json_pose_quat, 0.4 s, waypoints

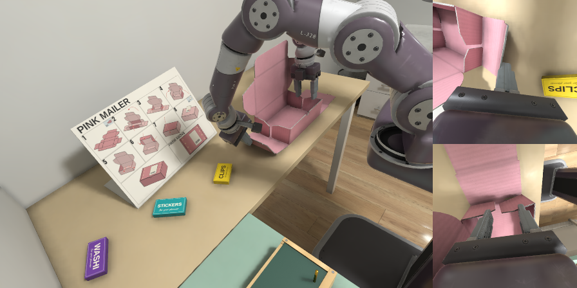R 452 -112 82, -12 -1 -99, -99 -3 12, 55. L 460 232 71, 2 -49 -87, -4 87 -49, 0. Base. Camera 12 692 605, 62 -46 -64, -68 -72 -15
{"right": {"position": [0.452, -0.112, 0.082], "rotation": [0.045, 0.717, -0.694, -0.040], "gripper": 0.055}, "left": {"position": [0.460, 0.232, 0.071], "rotation": [0.005, -0.024, 0.966, -0.256], "gripper": 0.000}, "base": [0.000, 0.000, 0.000]}

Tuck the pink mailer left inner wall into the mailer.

{"right": {"position": [0.450, -0.114, 0.070], "rotation": [0.040, 0.721, -0.691, -0.039], "gripper": 0.057}, "left": {"position": [0.469, 0.217, 0.033], "rotation": [0.004, -0.027, 0.967, -0.255]}}
